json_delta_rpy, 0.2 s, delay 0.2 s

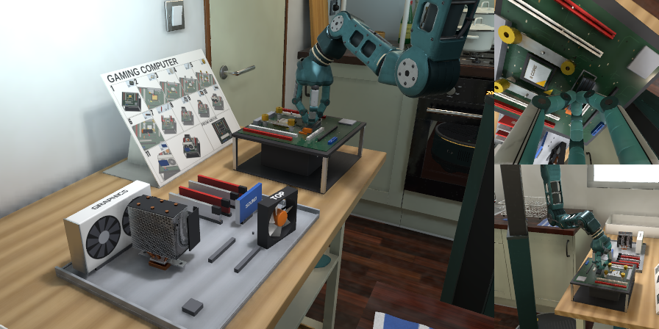R 260 -320 136, 3 0 -100, -83 55 -2, 0, tips 0 -9 152, 6 3 151, -7 4 151. Base. Camera 434 757 488, -1 -91 -41, -100 1 0

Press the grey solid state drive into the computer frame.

{"arm": {"position": {"x": 0.2, "y": -0.1, "z": 8.7}}}
